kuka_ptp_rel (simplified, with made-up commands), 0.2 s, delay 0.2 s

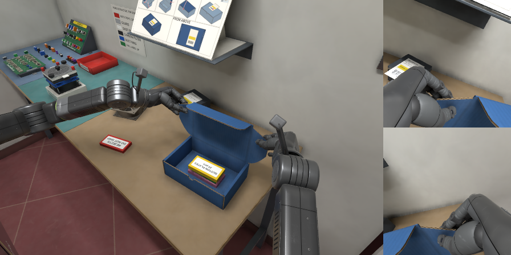R joints 61 49 -48 86 71 -40 63, 656 -213 180, 25 79 -56, 95 -31 0, 0, tips 15 36 124, 20 50 125, 4 52 124, -12 54 121, -28 50 109. L joints 63 35 -56 98 31 -53 105, 638 67 178, 36 -75 -56, -90 -43 0, 0, tips 15 -38 124, 21 -51 125, 4 -54 124, -13 -56 122, -28 -51 109. Torso joints 251. Base. Camera 167 -395 643, 56 52 -64, 66 -75 -3

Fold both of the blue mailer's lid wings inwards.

L: PTP_REL {A1 0.02, A2 0.07, A3 0.03, A4 -0.20, A5 0.18, A6 0.19, A7 -0.19}
